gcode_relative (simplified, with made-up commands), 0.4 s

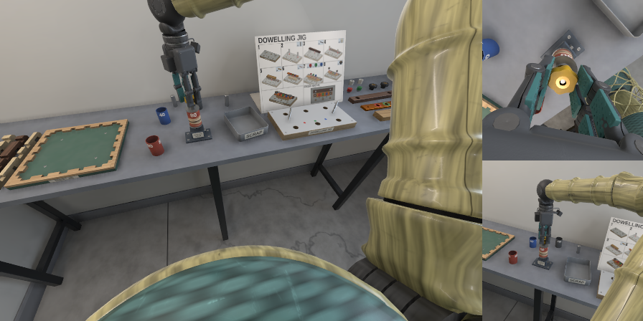R 697 2 166, 0 0 -100, -85 -52 1, 34. Camera 127 -21 454, 65 -17 -74, -26 -97 0

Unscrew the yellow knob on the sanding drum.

G91 G1 X-0.4 Y-0.3 Z0.1 A0.2 B0.1 C47.9 S31.3
